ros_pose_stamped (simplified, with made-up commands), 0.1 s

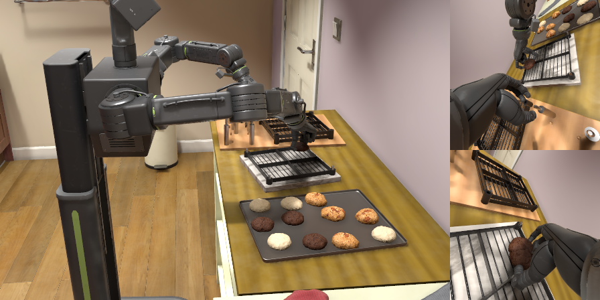R 570 117 918, 0 -1 -100, 65 76 0, 32, tips 13 9 92, 13 71 93, 5 37 55, -8 34 50, -18 34 45. L 424 275 999, 0 0 -100, -83 55 0, 26, tips 12 -20 104, 20 -58 105, 6 -58 105, -8 -34 55, -18 -33 50. Camera 319 -1362 1551, 0 92 -39, 100 -1 -1
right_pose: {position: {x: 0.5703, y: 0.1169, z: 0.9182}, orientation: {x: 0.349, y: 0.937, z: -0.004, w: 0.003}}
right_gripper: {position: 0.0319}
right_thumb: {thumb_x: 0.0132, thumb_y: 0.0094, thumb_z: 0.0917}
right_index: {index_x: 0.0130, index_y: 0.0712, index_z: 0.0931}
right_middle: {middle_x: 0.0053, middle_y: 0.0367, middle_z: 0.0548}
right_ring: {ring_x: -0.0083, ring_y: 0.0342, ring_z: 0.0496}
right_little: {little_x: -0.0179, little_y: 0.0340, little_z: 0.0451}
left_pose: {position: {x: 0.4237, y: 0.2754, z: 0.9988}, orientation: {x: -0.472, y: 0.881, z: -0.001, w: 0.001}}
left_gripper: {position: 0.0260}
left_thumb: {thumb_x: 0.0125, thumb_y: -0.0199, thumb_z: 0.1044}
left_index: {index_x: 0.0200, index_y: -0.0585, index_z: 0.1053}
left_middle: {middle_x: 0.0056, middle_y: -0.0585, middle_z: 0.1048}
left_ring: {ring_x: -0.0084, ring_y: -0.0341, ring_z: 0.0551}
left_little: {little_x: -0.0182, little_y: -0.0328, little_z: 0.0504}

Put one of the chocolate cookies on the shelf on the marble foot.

right_pose: {position: {x: 0.5633, y: 0.1372, z: 0.9107}, orientation: {x: 0.334, y: 0.942, z: -0.001, w: 0.000}}
right_gripper: {position: 0.0170}
right_thumb: {thumb_x: 0.0130, thumb_y: 0.0132, thumb_z: 0.0914}
right_index: {index_x: 0.0136, index_y: 0.0654, index_z: 0.0921}
right_middle: {middle_x: 0.0053, middle_y: 0.0367, middle_z: 0.0554}
right_ring: {ring_x: -0.0084, ring_y: 0.0344, ring_z: 0.0493}
right_little: {little_x: -0.0175, little_y: 0.0340, little_z: 0.0452}
left_pose: {position: {x: 0.4237, y: 0.2749, z: 0.9987}, orientation: {x: -0.472, y: 0.881, z: -0.001, w: 0.001}}
left_gripper: {position: 0.0263}
left_thumb: {thumb_x: 0.0121, thumb_y: -0.0194, thumb_z: 0.1044}
left_middle: {middle_x: 0.0056, middle_y: -0.0591, middle_z: 0.1048}
left_ring: {ring_x: -0.0085, ring_y: -0.0340, ring_z: 0.0546}
left_little: {little_x: -0.0181, little_y: -0.0329, little_z: 0.0497}
